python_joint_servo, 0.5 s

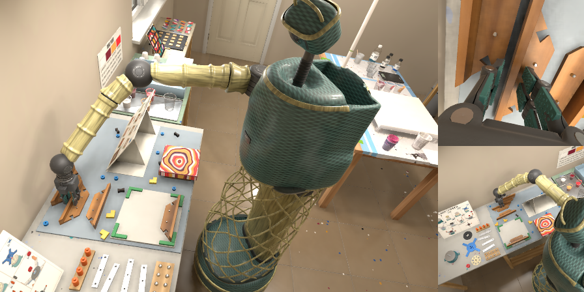R joints 93 15 39 60 124 50 -34, 921 -159 845, 0 0 -100, -91 41 0, 33. Torso joints 820. Base. Camera 761 792 2067, -35 -64 -68, -93 34 16
arm.servo_j([1.630, 0.256, 0.674, 1.056, 2.163, 0.874, -0.599])
arm.gripper.move(0.033)
torso.move(0.820)
base.move(0.000, 0.000, 0.000)

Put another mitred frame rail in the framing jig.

arm.servo_j([1.631, 0.258, 0.673, 1.058, 2.163, 0.873, -0.599])
arm.gripper.move(0.000)
